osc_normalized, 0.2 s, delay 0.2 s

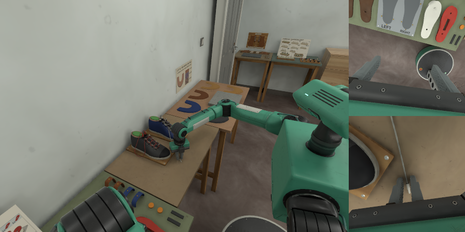R 614 -117 12, 0 1 -100, -74 -67 0, 16. L 456 533 367, 0 0 -100, 0 -100 0, 110. Base. Camera 314 599 817, 35 -76 -54, -91 -41 -2

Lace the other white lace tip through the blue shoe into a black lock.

[0.000, 0.000, 0.000, 0.000, 0.000, 0.000, 1.00, 0.000, 0.000, 0.000, 0.000, 0.000, 0.000, -1.00, 0.000, 0.000, 0.000]
